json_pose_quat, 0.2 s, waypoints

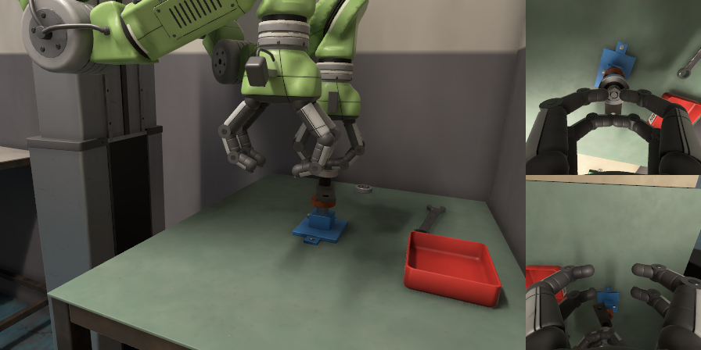R 288 -206 150, 0 0 -100, -99 11 0, 47, tips 18 -31 131, 18 31 130, -18 32 131, -18 -32 131. L 338 -29 118, 0 -1 -100, 100 10 0, 12, tips 19 14 131, 18 -14 130, -18 -6 126, -18 6 126. Base. Camera 373 -645 260, -22 94 -25, 97 24 3
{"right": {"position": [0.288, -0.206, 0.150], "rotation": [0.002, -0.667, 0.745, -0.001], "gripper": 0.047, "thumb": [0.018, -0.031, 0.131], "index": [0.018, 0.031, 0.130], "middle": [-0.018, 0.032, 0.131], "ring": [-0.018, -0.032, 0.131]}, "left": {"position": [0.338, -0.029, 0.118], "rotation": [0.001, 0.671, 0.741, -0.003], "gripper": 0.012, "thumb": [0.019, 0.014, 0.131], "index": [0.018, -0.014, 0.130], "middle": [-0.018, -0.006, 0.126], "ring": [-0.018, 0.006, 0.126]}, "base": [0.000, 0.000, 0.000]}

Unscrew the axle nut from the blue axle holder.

{"right": {"position": [0.288, -0.205, 0.150], "rotation": [0.001, -0.666, 0.746, -0.002], "thumb": [0.018, -0.032, 0.131], "index": [0.018, 0.031, 0.131]}, "left": {"position": [0.346, -0.025, 0.117], "rotation": [0.001, 0.457, 0.890, -0.003], "gripper": 0.000, "thumb": [0.019, 0.005, 0.126], "index": [0.018, -0.001, 0.124], "middle": [-0.018, -0.002, 0.124], "ring": [-0.018, 0.002, 0.125]}}
